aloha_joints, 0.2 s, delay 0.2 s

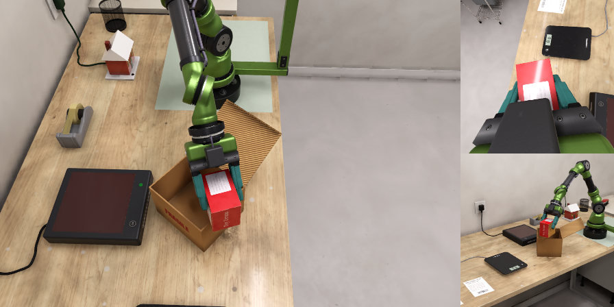R joints 43 23 53 104 -25 27 -9, 525 47 213, 61 21 -77, 32 -95 0, 63. Camera 879 74 846, -59 -1 -81, -3 100 0
[0.745, 0.395, 0.927, 1.813, -0.439, 0.479, -0.164, 0.67]

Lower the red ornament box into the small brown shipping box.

[1.087, 0.546, 1.246, 1.819, -0.353, 0.632, -0.703, 0.61]
